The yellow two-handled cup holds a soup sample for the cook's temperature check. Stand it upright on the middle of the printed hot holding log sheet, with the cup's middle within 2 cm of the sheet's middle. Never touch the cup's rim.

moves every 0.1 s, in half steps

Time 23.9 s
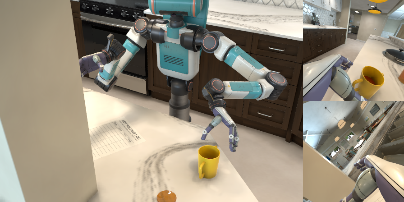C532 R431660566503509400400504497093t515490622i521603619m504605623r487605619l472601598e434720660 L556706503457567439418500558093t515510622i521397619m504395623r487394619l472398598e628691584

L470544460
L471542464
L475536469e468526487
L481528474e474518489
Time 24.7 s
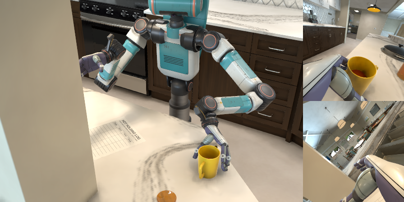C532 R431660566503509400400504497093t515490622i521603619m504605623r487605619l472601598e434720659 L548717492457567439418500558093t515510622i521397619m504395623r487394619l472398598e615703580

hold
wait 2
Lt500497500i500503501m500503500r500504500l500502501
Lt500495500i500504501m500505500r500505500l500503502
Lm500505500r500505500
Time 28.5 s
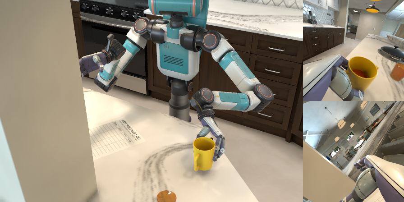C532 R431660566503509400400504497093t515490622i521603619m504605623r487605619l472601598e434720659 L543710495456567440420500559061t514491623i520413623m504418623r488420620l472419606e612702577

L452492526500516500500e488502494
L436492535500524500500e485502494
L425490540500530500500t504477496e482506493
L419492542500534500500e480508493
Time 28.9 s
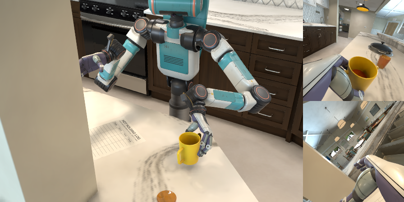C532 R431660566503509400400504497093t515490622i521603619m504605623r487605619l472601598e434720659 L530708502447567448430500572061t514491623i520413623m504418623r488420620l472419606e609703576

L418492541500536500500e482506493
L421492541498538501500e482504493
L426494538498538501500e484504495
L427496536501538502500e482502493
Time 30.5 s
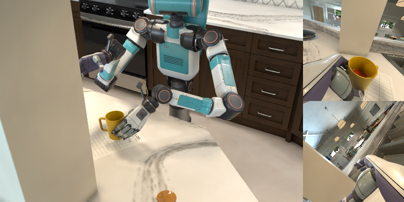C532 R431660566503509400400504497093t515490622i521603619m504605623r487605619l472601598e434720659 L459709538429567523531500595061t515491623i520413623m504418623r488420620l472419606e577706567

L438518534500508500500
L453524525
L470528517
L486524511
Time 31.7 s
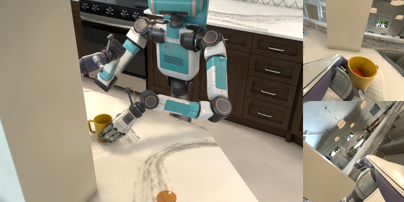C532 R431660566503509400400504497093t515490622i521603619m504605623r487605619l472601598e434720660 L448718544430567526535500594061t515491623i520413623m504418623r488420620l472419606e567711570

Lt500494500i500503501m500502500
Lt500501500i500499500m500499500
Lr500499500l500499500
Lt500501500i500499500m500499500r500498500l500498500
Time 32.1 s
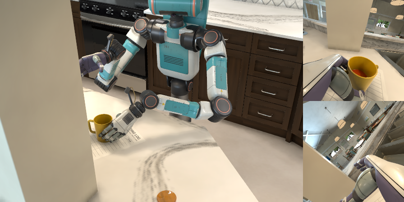C532 R431660566503509400400504497093t515490622i521603619m504605623r487605619l472601598e434720660 L448718544430567526535500594064t516493623i521411623m504416623r488420620l472419606e567711570

Lm500499500
Lt500503500i500497500m500497500r500496500l500497499
Lt500507499i500493499m500492500r500491500l500492498
Lt500509499i500490498m500489500r500486500l500489496
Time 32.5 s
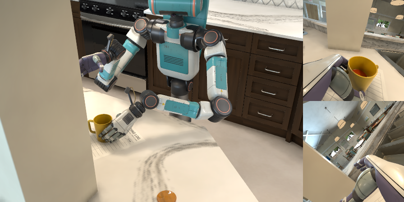C532 R431660566503509400400504497093t515490622i521603619m504605623r487605619l472601598e434720660 L448718544430567526535500594070t515496623i521408622m504413623r487415620l472415605e568711570

Lt500509499i500489497m500487500r500488500
Lt499507500m500490500r500491500l500492497
Lr500494500l499494497
Lt500502500r500495500
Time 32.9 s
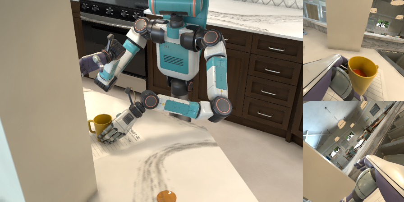C532 R431660566503509400400504497093t515490622i521603619m504605623r487605619l472601598e434720660 L448718544430567526535500594092t515505622i521397619m504400623r487402620l472404601e568711570

Li501501501
Lr500498500
L504494499i500502501
L510488497
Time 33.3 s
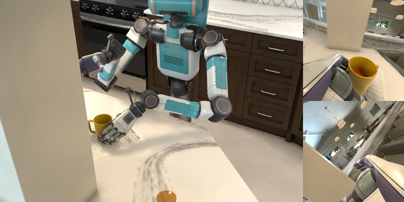C532 R431660566503509400400504497093t515490622i521603619m504605623r487605619l472601598e434720660 L448717544430567526535500594092t515506622i521399620m504399623r487398620l471401600e568711570

L520478493
L530470490
L539458486e535474484
L545448484e540468480
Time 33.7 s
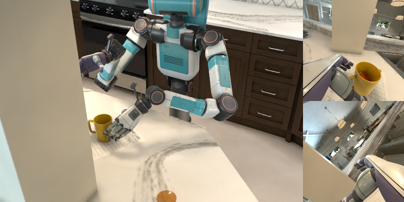C532 R431660566503509400400504497093t515490622i521603619m504605623r487605619l472601598e434720660 L455710541430567525534500594091t515506622i521399620m504399623r487398620l471401600e573708568

L551434482
L556428481
L555422480
L549422481
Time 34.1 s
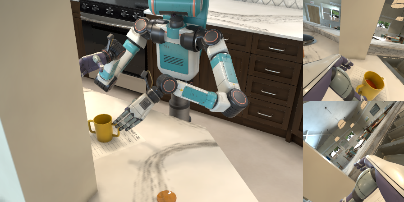C532 R431659566503509400400504497093t515490622i521603619m504605623r487605619l472601598e434720659 L467694537430567525534500594091t515506622i521399620m504399623r487398620l471401600e581700564

L539430486
L530444490
L520460493
L510474497
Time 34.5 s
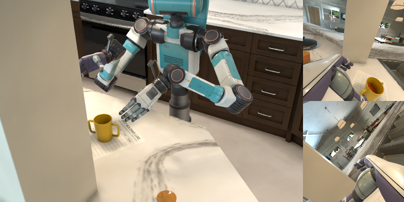C532 R431660566503509400400504497093t515490622i521603619m504605623r487605619l472601598e434720659 L473683535430567526535500594091t515506622i521399620m504399623r487398620l471401600e585694562

L504488499
hold
hold
hold
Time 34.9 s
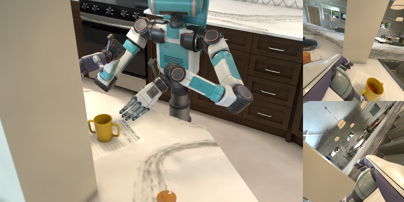C532 R431660566503509400400504497093t515490622i521603619m504605623r487605619l472601598e434720659 L473682535430567526535500594091t515506622i521399620m504399623r487398620l471401600e585693561

hold
hold
hold
hold
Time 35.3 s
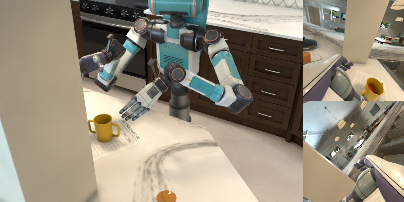C532 R431660566503509400400504497093t515490622i521603619m504605623r487605619l472601598e434720659 L473682535430567526535500594091t515506622i521399620m504399623r487398620l471401600e585693561

done
